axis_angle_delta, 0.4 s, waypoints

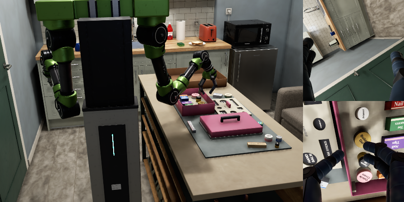R 354 -597 122, 0 9 -100, -4 99 9, 32, tips 0 -25 145, 12 24 147, -12 24 147. L 499 350 247, 89 -10 -45, -36 45 -82, 126, tips 0 75 145, 12 -74 147, -12 -74 147. Base. Camera -1467 -47 827, 92 -10 -38, -11 -99 -2

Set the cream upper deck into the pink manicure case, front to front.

right position: -2.1 -11.6 -2.0; rotation: -0.97 0.01 -0.25 4.7; gripper: 2.5; thumb: 0.0 0.3 -0.1; index: 0.0 -0.3 -0.1; middle: 0.0 -0.3 -0.1
left position: 0.0 0.0 0.0
base: 0.0 0.0 0.0
